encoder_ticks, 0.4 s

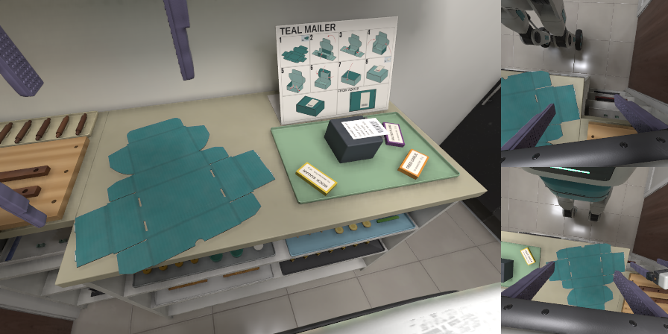R joints 144 -5 -106 65 -34 98 -114, 366 71 1246, 0 0 -100, 0 100 0, 128. L joints 69 78 -59 112 96 -100 47, 379 377 987, -4 -9 -99, -24 97 -8, 128. Torso joints 379. Base. Head -12 50. Camera 146 -16 1344, 63 -13 -77, -21 -98 0
3683,1990,846,2786,1663,3160,752,128,2837,2937,1375,3318,3137,908,2585,128,379,0,0,2048,1913,2617

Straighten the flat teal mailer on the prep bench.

3683,1990,846,2787,1663,3159,753,128,2895,2872,1314,3343,3089,911,2642,128,380,0,0,2048,1914,2617
